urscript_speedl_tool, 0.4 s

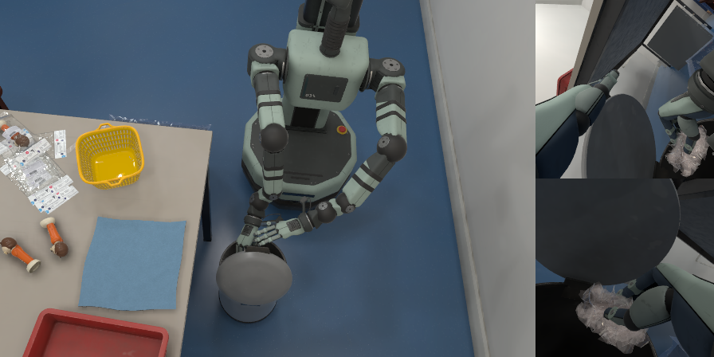R 73 1512 527, 10 78 -62, -56 -47 -68, 7, tips 15 24 105, 18 42 106, 3 44 106, -12 44 104. L 137 1392 555, -52 82 -24, 76 57 31, 23, tips 47 -87 63, 23 -121 82, 3 -126 90, -15 -121 82. Camera 1921, 8 87 49, 100 -9 0

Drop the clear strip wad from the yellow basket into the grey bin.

speedl(in_tool([0.004, 0.005, -0.006, 0.00, 0.00, 0.00]), a=5) # right
rq_move(0) # right
set_thumb([0.001, -0.082, -0.008]) # right
set_index([-0.003, 0.088, -0.008]) # right
set_middle([0.001, 0.075, -0.005]) # right
set_ring([0.006, 0.081, -0.010]) # right
speedl(in_tool([0.000, 0.000, 0.000, 0.00, 0.00, 0.00]), a=5) # left
rq_move(179) # left
set_thumb([0.000, 0.000, 0.000]) # left
set_index([0.000, 0.000, 0.000]) # left
set_middle([0.000, -0.010, -0.010]) # left
set_ring([0.000, -0.002, 0.000]) # left
